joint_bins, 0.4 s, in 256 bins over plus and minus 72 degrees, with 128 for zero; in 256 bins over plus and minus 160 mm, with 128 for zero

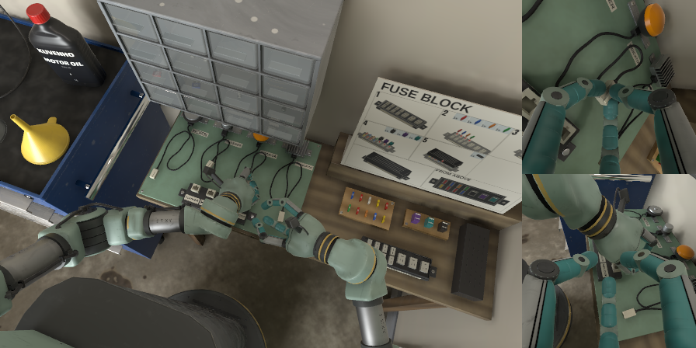R joints 14 40 -21 110 -105 70 -142, 439 -120 956, 22 89 -40, 86 -37 -36, 30, tips 0 -23 147, 20 12 146, -20 11 146. L joints 37 6 -68 91 26 -99 -81, 550 -33 841, 69 -1 -72, 72 0 69, 8, tips 0 9 144, 13 -5 145, -12 -5 145. Torso joints 451. Base. Camera 232 -192 1721, 37 14 -92, 34 -94 -1

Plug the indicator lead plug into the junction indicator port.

140 121 120 110 137 136 100 54 128 128 128 128 128 128 128 128 128 139 154 109 151 121 170 102 0 128 128 128 127 127 128 129 127 127 129 128 128 128
